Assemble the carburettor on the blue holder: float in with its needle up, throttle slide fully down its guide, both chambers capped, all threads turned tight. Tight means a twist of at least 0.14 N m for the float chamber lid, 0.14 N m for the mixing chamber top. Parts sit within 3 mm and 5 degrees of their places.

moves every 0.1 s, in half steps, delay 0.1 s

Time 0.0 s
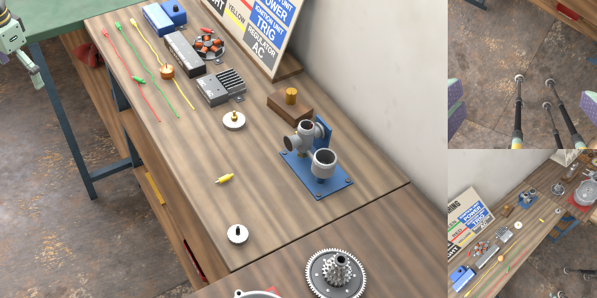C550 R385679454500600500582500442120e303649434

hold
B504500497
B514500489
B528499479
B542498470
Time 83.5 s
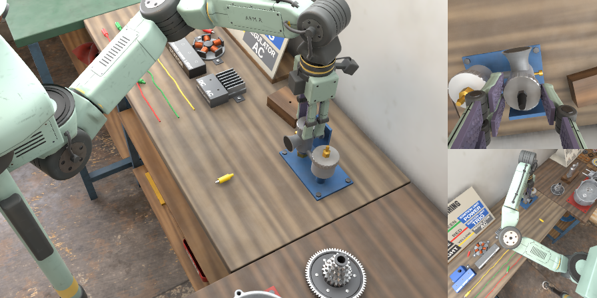C550 R542682418500600500473500596042e471649467

R500500497498542501490
R500500497498528501490
hold
hold
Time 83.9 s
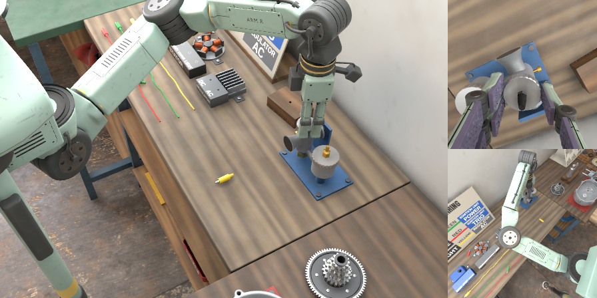C550 R541682418500600500497500600041e472651467

hold
hold
R499500496500502500519
hold
R500500497
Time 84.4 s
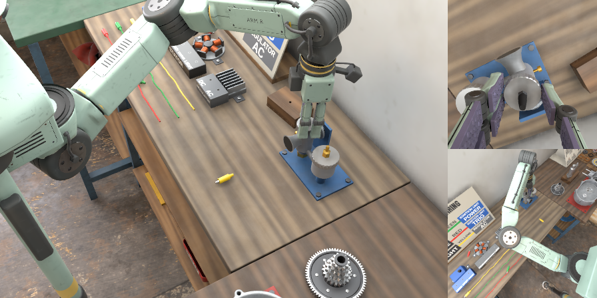C550 R541682418500600500497500600045e472651467

hold
hold
hold
R500486500
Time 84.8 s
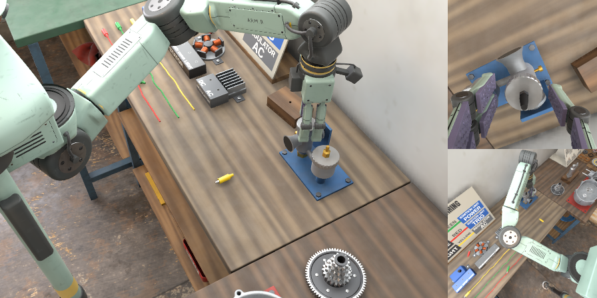C550 R542682418500600500498500600060e472651467

R500464500e498476490
R493442497e494466487
R480430499e490466490
R453432496e475466503
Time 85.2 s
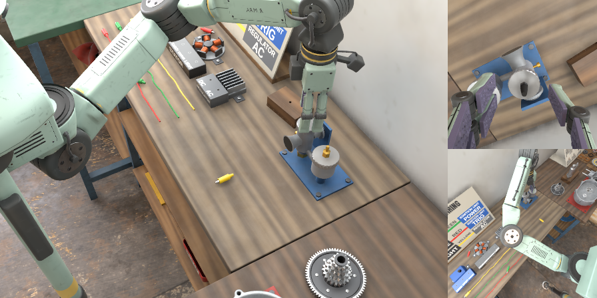C550 R540673418500600500498500600060e472647465

R422448493e456472521
R404466492e447482532
R404482492500500500500e448492534
R425492494e459496529
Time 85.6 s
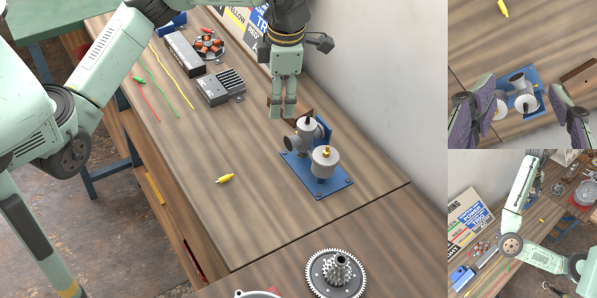C550 R523663416501600500498500600060e463641469

R445498495e472498519
R466500497
hold
hold
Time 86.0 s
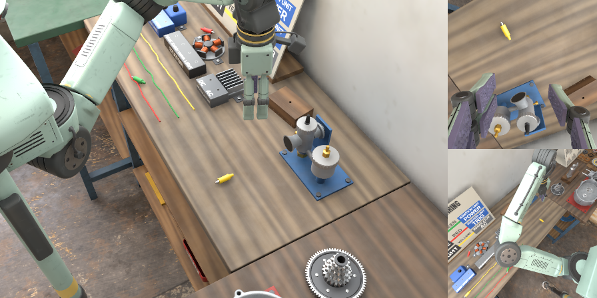C550 R513662415501600500498500600060e456640474

hold
hold
hold
hold
